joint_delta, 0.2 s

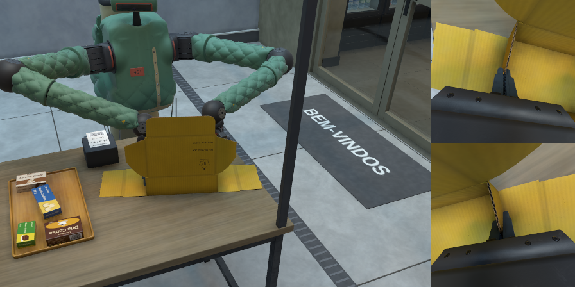R joints 114 43 -120 107 82 -70 85, 826 -233 17, 32 -12 -94, -36 -93 0, 3. L joints 98 29 -97 95 80 -71 49, 882 10 45, 36 -13 -93, -34 -94 0, 3. Torso joints 458. Base. Camera 2113 -613 1036, -75 38 -54, 44 90 2

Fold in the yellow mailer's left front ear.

R495500498498498504498501 L494496490495494512502498 T498
